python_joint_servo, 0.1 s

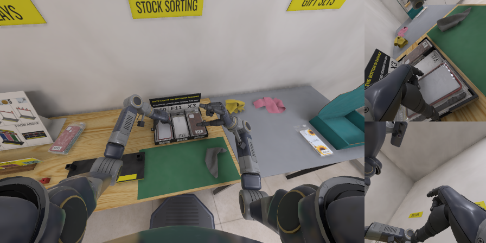R joints 34 16 -30 79 135 -92 -84, 416 -73 282, 0 100 0, 0 0 100, 71, tips 15 -12 123, 15 105 124, 6 43 74, -10 40 66, -21 39 60. L joints 21 38 -32 68 55 -87 -69, 530 112 42, 1 -1 -100, -17 99 -1, 67, tips 15 9 124, 15 -102 125, 6 -43 75, -10 -40 66, -21 -39 60. Torso joints 603. Base. Head 0 53. Camera 108 0 655, 60 0 -80, 0 -100 0
right.servo_j([0.597, 0.288, -0.520, 1.387, 2.362, -1.601, -1.470])
right.gripper.move(0.071)
right.move_thumb(0.015, -0.012, 0.123)
right.move_index(0.015, 0.105, 0.124)
right.move_middle(0.006, 0.043, 0.074)
right.move_ring(-0.010, 0.040, 0.066)
right.move_little(-0.021, 0.039, 0.060)
left.servo_j([0.371, 0.659, -0.567, 1.185, 0.960, -1.515, -1.204])
left.gripper.move(0.067)
left.move_thumb(0.015, 0.009, 0.124)
left.move_index(0.015, -0.102, 0.125)
left.move_middle(0.006, -0.043, 0.075)
left.move_ring(-0.010, -0.040, 0.066)
left.move_little(-0.021, -0.039, 0.060)
torso.move(0.603)
base.move(0.000, 0.000, 0.000)
head.move(-0.001, 0.924)

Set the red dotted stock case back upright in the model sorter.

right.move_thumb(0.015, -0.011, 0.123)
right.move_middle(0.006, 0.044, 0.073)
left.servo_j([0.382, 0.663, -0.567, 1.180, 0.957, -1.531, -1.208])
left.move_middle(0.006, -0.044, 0.074)
head.move(0.002, 0.924)
